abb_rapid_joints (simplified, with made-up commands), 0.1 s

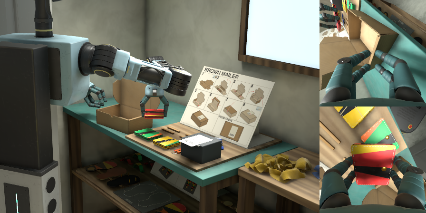R joints 55 57 -61 104 72 -93 -70, 465 -271 961, 1 0 -100, -38 93 0, 79, tips 19 -47 131, 19 49 132, -19 48 132, -19 -48 132. L joints 54 24 -55 54 107 -69 -82, 579 54 940, -1 -81 -58, 1 58 -81, 9, tips 19 13 131, 19 -13 131, -19 -13 131, -19 13 131. Torso joints 772. Base. Camera -1336 -968 1561, 90 34 -28, 35 -93 2
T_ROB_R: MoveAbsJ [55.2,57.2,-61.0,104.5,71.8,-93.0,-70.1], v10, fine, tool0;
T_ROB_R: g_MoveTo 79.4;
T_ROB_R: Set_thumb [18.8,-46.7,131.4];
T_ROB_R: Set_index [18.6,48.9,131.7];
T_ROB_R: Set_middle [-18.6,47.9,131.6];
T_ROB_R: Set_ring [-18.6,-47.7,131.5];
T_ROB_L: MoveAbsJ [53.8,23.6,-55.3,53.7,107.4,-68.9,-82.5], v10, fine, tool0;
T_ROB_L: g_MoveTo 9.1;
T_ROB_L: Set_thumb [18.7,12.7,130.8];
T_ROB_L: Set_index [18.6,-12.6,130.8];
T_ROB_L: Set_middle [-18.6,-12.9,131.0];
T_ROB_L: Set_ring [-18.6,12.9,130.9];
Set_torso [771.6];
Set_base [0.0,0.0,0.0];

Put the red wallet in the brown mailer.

T_ROB_R: MoveAbsJ [55.7,51.8,-61.0,103.0,70.3,-94.9,-55.6], v300, fine, tool0;
T_ROB_R: g_MoveTo 64.4;
T_ROB_R: Set_thumb [18.8,-33.4,131.2];
T_ROB_R: Set_index [18.6,27.9,131.4];
T_ROB_R: Set_middle [-18.6,25.9,130.6];
T_ROB_R: Set_ring [-18.6,-26.8,131.3];
T_ROB_L: g_MoveTo 9.9;
T_ROB_L: Set_thumb [18.7,12.9,130.9];
T_ROB_L: Set_index [18.6,-13.4,130.9];
T_ROB_L: Set_middle [-18.6,-12.7,131.1];
T_ROB_L: Set_ring [-18.6,13.2,131.0];
